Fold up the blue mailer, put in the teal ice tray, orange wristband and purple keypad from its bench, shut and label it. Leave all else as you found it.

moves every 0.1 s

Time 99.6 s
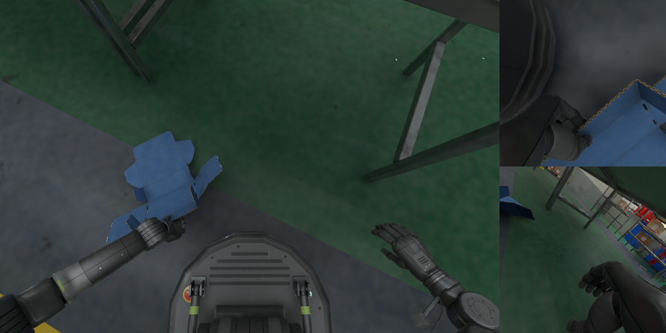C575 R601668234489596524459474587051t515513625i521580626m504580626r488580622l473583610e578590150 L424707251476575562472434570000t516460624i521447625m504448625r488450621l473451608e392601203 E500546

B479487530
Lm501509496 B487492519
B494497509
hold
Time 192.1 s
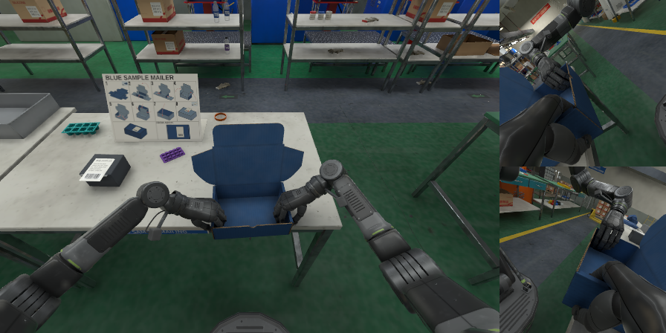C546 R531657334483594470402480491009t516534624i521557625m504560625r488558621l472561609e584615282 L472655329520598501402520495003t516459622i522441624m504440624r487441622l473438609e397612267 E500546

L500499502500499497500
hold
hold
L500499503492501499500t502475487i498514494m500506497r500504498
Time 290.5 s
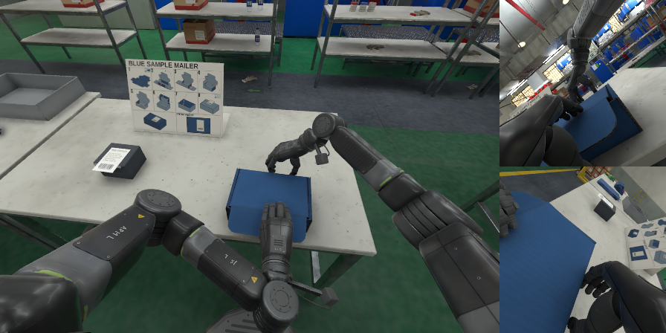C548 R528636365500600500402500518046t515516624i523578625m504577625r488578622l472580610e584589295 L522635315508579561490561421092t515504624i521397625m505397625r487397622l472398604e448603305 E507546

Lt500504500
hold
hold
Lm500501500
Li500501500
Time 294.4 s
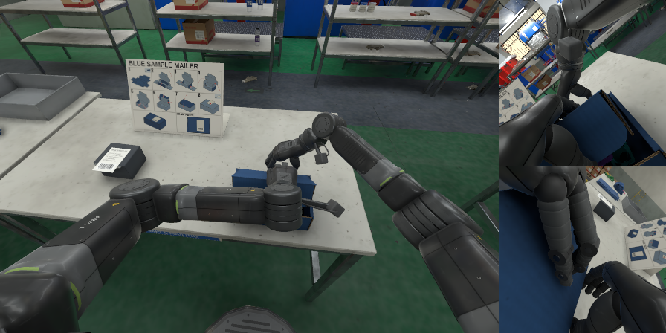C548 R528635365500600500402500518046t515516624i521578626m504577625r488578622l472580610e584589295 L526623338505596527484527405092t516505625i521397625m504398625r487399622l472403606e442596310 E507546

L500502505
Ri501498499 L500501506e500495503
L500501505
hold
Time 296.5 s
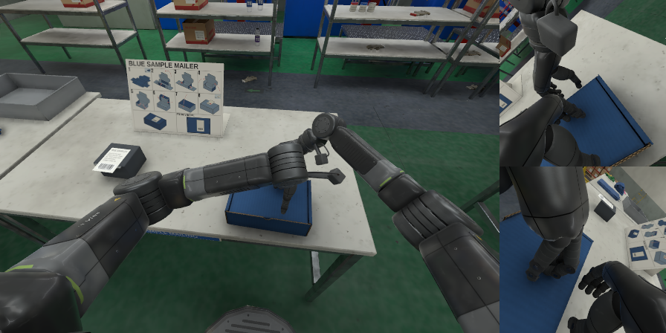C548 R528636365500600500402500517045t515516624i521577625m504577625r488578622l472580610e584589295 L525626333497598482484481403070t516490626i521410628m504399624r487401622l472404606e445593311 E507546

L500499499500500500500t500494500i500500499m500508502r500502500
Lt500494500i500500499r500502500l500501501
Lt500494499i500500499m500506501r500502500l500501501
Lt500494499i500500499m500504500r500503500l500502501
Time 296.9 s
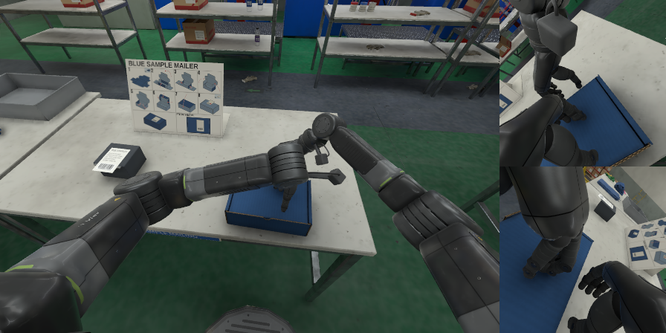C548 R528636365500600500402500517045t515516624i521577625m504577625r488578622l472580610e584589294 L525626333497598482484482403055t516482626i520416629m504407626r487403622l472405607e445593311 E507546

Lt500493498i500502498m500506500
Lt499517499i501494497m500501500r500504500
Li501491496m500499500
L499501499499500500500
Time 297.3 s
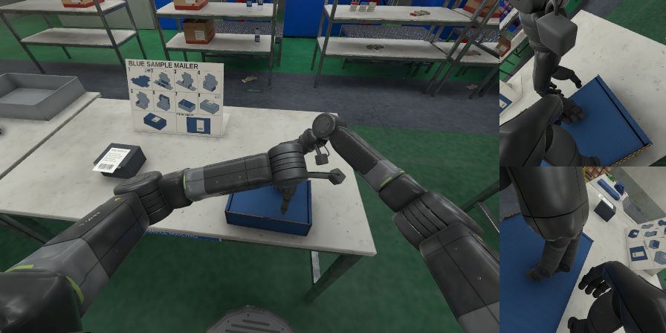C548 R528636365500600500402500517045t515516624i521577625m504577625r488578622l472580610e584589294 L525626333497598481484481403069t515494625i521410626m504409626r488407622l472407608e445593311 E507546

L498503498498500500500i500496499
R500499500 L498503497
L498503497498500501500m500499500
Li500501500
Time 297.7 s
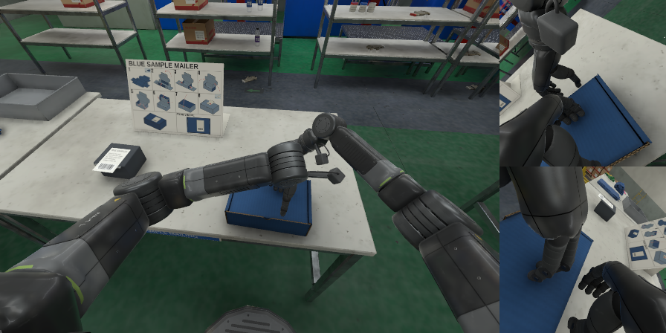C548 R528636365500600500402500517045t515516624i521577625m504577625r488578622l472580610e584589295 L525627333497598480484480403074t515497624i521408625m504408625r488408622l472407608e445593311 E507546

hold
R500498499
R511489495500502500500 L498495494502501500500e497494503
R525476491500505500500 L496485490505501499500t500499500i500504500m500502500r500501500l500505501e493485508
R533469487500505500500 L486479492506503499500t500493500i500508500m500508500r500507500l500512502e482484508
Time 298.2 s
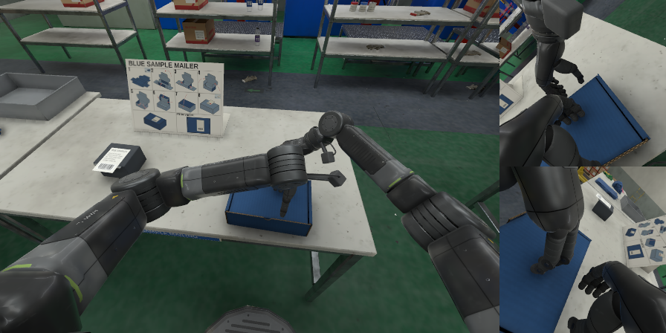C548 R533631364500600500402500521045t515516624i521577625m504577625r488578622l472580610e590588292 L524624331498599484483484403073t515497624i521409625m504409625r488408622l472408608e444591312 E507546

R534467484 L473480497505505499500t500489500i500513500m500512500r500512500l500515501e470488503
R532468483 L463483501503506499500t500489500i500513500m500512500r500512500l500513500e461491499
R530469484 L461483502503506499500t500490500i500512500m500512500r500512500l500511500
R520479489 L461484502503506499500t500490500i500512500m500512500r500512500
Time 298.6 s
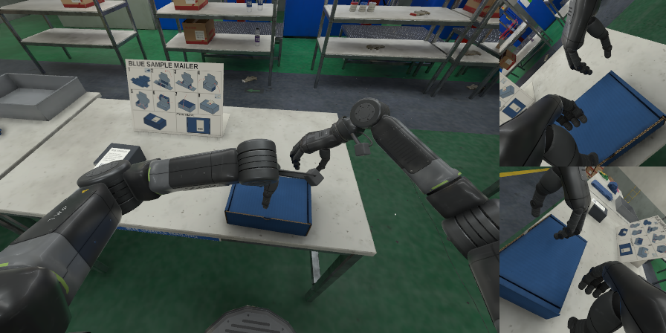C548 R545620358500600500403500523045t515516624i521577625m504577625r488578622l472580610e603584286 L513618331498599489476489404049t515486625i521423625m504421625r488420622l472424609e429586313 E507546

R509490495 L462484502503506500500t500490500i500511500m500512500r500512500l500505500
L456489499501504500500t500490500i500505500m500505500r500505500l500504500
L448494495498500500500t500496500i500503500m500504500r500505500
L443498492497497501500t500495500
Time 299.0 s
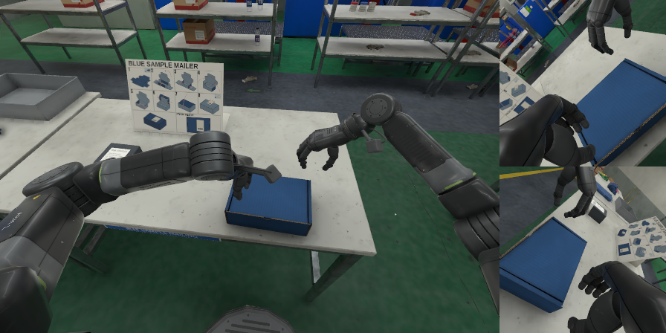C548 R549616356500600500403500523045t515516624i521577625m504577625r488578622l472580610e604583285 L492612331498600492470492405025t515474625i521434625m504433625r488432622l472432609e409583307 E507546

L443498491497497501500t501495499i500503500e447487470
L443498491497497501500t500499500i500501500e447483465
L444498492497497501500t500499500e450480461
L443499491497497501500i500499500
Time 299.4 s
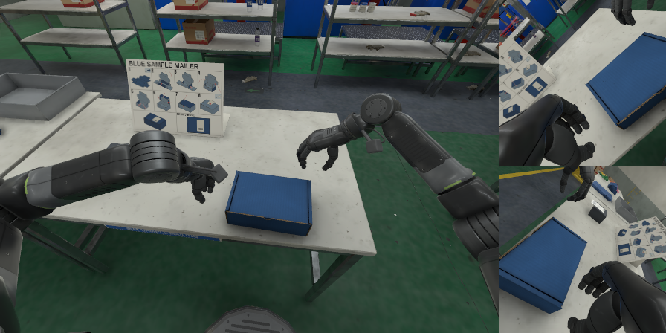C548 R549616356500600500403500523045t515516624i521577625m504577625r488578622l472580610e605583286 L469612327497599488475487404021t515472624i521436625m504435625r488435622l472432609e388577292 E507546

L444498491497497501500
L444497492497497501500
L445497492497497501500
L462498494
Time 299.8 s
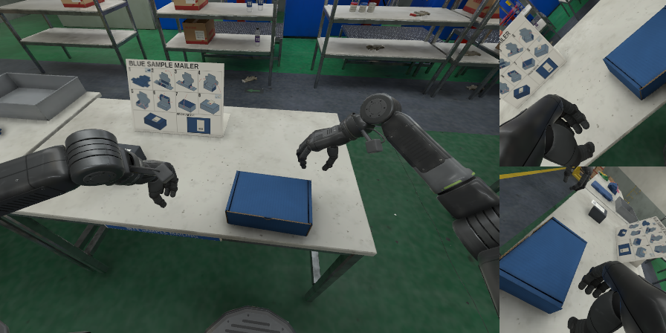C548 R550616356500600500403500523045t515516624i521577625m504577625r488578622l472580610e605583286 L445611324497599484479483404021t515471624i521435625m504435625r488435622l472432609e371565271 E507546

L485499497
hold
hold
hold
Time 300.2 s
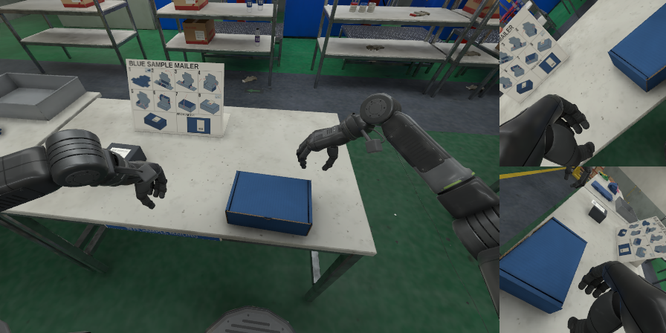C548 R549616356500600500403500523045t515516624i521577625m504577625r488578622l472580610e605583286 L441611323497598483479483404021t515471624i521435625m504435625r488435622l472432609e369562267 E507546

hold
hold
R501499499 L502499499
hold
hold
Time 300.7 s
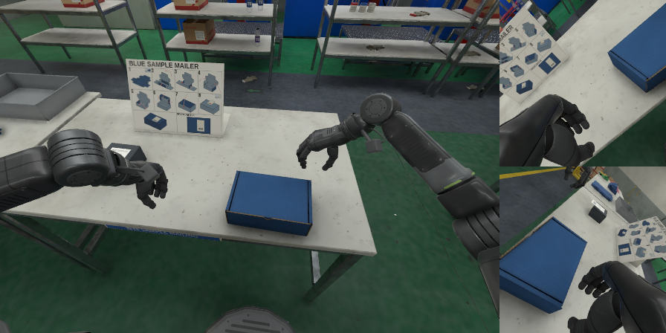C548 R550616357500600500403500523045t515516624i521577625m504577625r488578622l472580610e605583286 L441611324497598483479483404021t515471624i521435625m504435625r488435622l472432609e370563268 E507546

hold
B498502503
B492507515
B483516533
R497497496501500499500 B474524549
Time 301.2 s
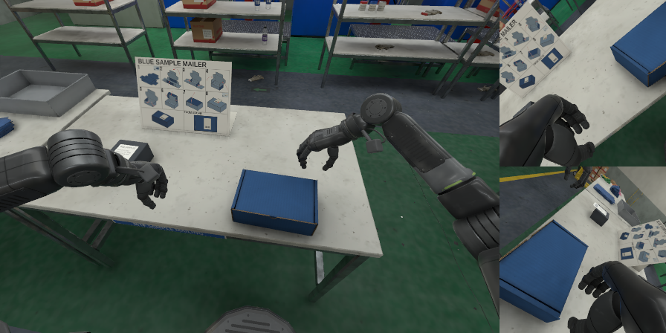C548 R549617356499600499403499523045t515516624i521577625m504577625r488578622l472580610e603583284 L441611323496598483479482404021t515471624i521435625m504435625r488435622l472432609e367563266 E507546

B467529559
B465529562
B469527557
B476521545
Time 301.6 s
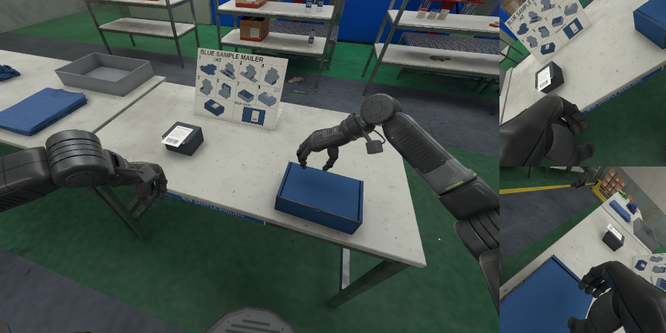C547 R550616356501600500403501523045t515516624i521577625m504577625r488578622l472580610e607583286 L442611323497599483479483404021t515471624i521435625m504435625r488435622l472432609e371562268 E507546

B486512526
hold
hold
hold
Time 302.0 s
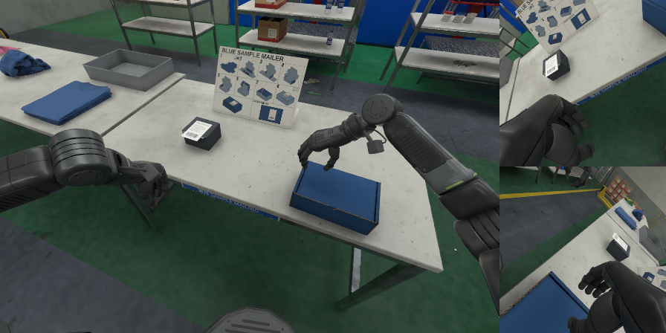C548 R551616357500600500403500523045t515516624i521577625m504577625r488578622l472580610e606583286 L442611324497599483479483404021t515471624i521435625m504435625r488435622l472432609e370563269 E507546

hold
hold
hold
hold
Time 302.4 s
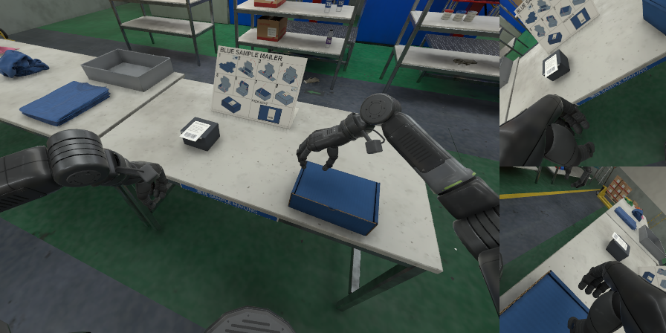C548 R550616356501600500403500523045t515516624i521577625m504577625r488578622l472580610e605583286 L441611324497598483479483404021t515471624i521435625m504435625r488435622l472432609e370563268 E507546

hold
hold
hold
hold
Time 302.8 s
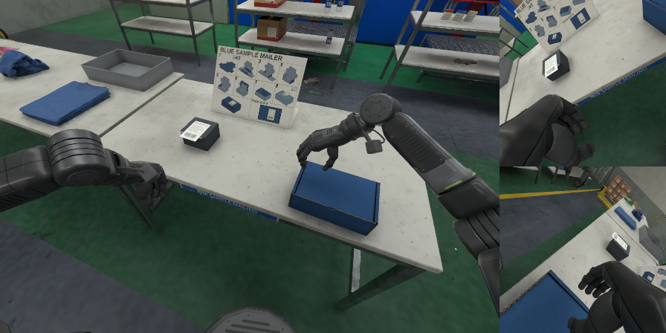C548 R550616356500600500403500523045t515516624i521577625m504577625r488578622l472580610e605583286 L441611324497598483479483404021t515471624i521435625m504435625r488435622l472432609e369563267 E507546

Le501505500
Le501511499
Le502515499
Le503518499
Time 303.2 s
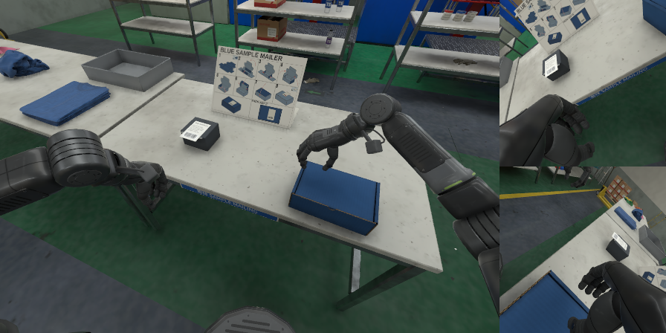C548 R550616356500600500403500523045t515516624i521577625m504577625r488578622l472580610e605583286 L441611324497598483479483404021t515471624i521435625m504435625r488435622l472432609e370566267 E507546

Le504520499
Le505523499
Le507528499
Le510531500
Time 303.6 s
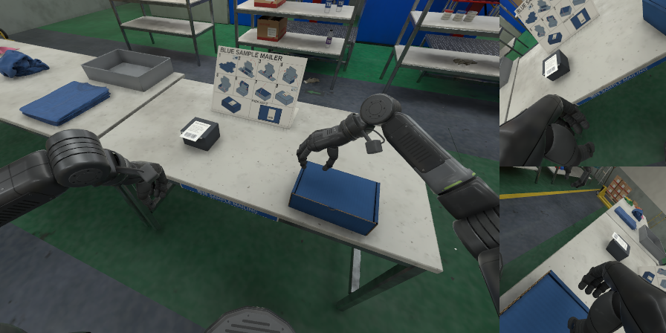C548 R550616356500600500403500523045t515516624i521577625m504577625r488578622l472580610e605583286 L441611324497598483479483404021t515471624i521435625m504435625r488435622l472432609e372576267 E507546

Le513534500
Le516537500
Le520540501
Le524541502
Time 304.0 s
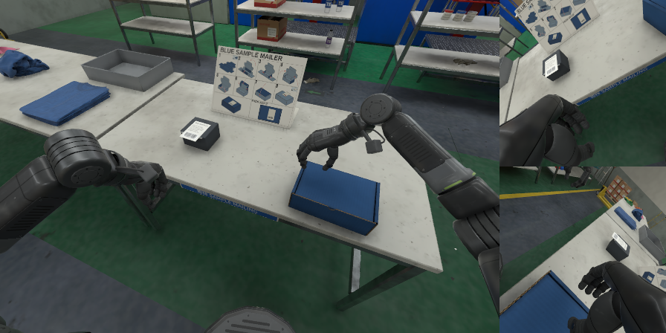C548 R550616356500600500403500523045t515516624i521577625m504577625r488578622l472580610e605583286 L441611324497599483479483404021t515471624i521435625m504435625r488435622l472432609e379591267 E507546

Le528540502
Le531538503
Le534535504
Le528526504
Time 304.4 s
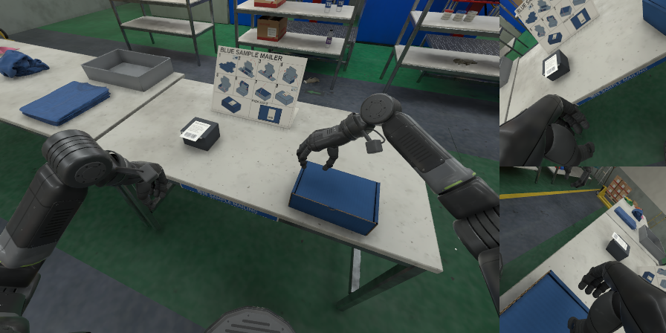C548 R550616356500600500403500523045t515516624i521577625m504577625r488578622l472580610e605583286 L441611324497599483479483404021t515471624i521435625m504435625r488435622l472432609e392608268 E507546

hold
hold
L498501512507501498500e489495490
L496503525515502495500e486496480
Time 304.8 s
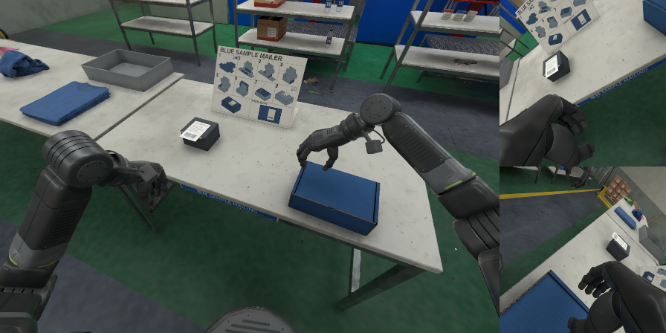C548 R550616356500600500403500523045t515516624i521577625m504577625r488578622l472580610e605583286 L441612326498599486479486403021t515471624i521435625m504435625r488435622l472432609e393610267 E507546

L494505530518503494500
L494505531519503494500
L495504531519503494500
L495505531519502494500
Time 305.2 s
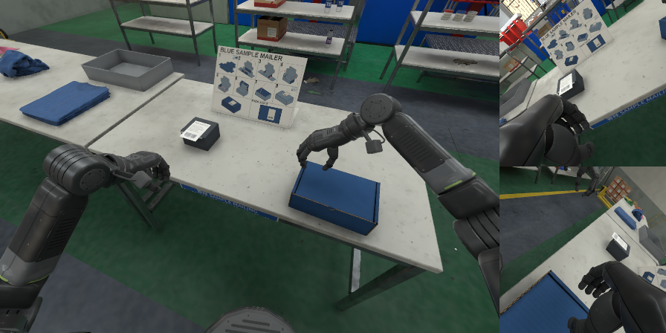C548 R550616356500600500403500523045t515516624i521577625m504577625r488578622l472580610e605583286 L439614340506599512474513404021t515471624i521435625m504435625r488435622l472432609e393613258 E507546

L495505531519502494500
L495505531519503494500
L494506531519503494500
L494506531519502494500
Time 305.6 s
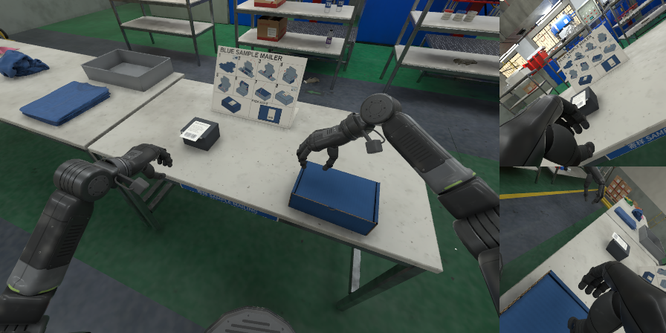C548 R550616356500600500403500523045t515516624i521577625m504577625r488578622l472580610e605583286 L437616354516592537473540412021t515471624i521435625m504435625r488435622l472432609e397618251 E507546

L495506531519502494500
L495506531519503494500
L496506531518503494500
L495506530518502494500e498497508
